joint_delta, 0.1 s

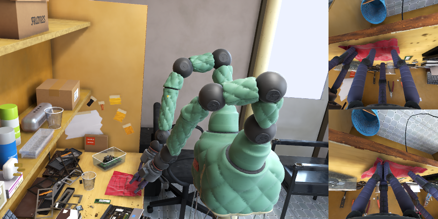R joints 8 6 87 78 -161 21 101, 438 -125 16, 46 13 -88, -66 71 -24, 4. L joints -14 10 94 65 -152 20 163, 458 -32 39, 51 -26 -82, 2 96 -29, 42. Torso joints 318. Camera 593 1061 829, -20 -92 -35, -98 18 8

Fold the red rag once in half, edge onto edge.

R500504500497500499500496 L508536487493470513523500
